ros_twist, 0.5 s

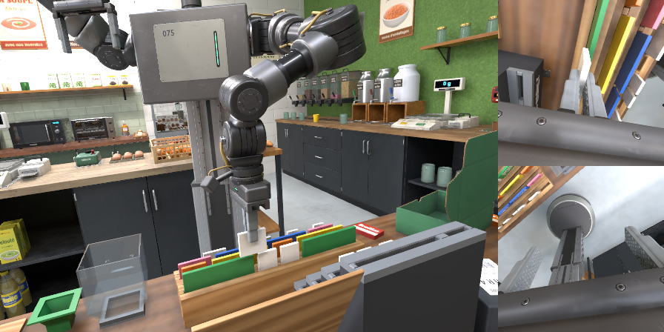R 332 -199 599, 0 0 -100, 0 -100 0, 110. L 494 155 165, 0 0 -100, -93 -38 0, 7. Base. Camera 1046 184 447, -97 -4 -23, -2 100 -8

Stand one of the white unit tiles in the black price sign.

right_twist: {linear: {x: 0.000, y: 0.000, z: 0.000}, angular: {x: 0.00, y: 0.00, z: 0.00}}
right_gripper: {position: 0.110}
left_twist: {linear: {x: 0.103, y: 0.193, z: -0.010}, angular: {x: 0.00, y: 0.00, z: 0.00}}
left_gripper: {position: 0.000}
cmd_vel: {linear: {x: 0.000, y: 0.000}, angular: {z: 0.000}}
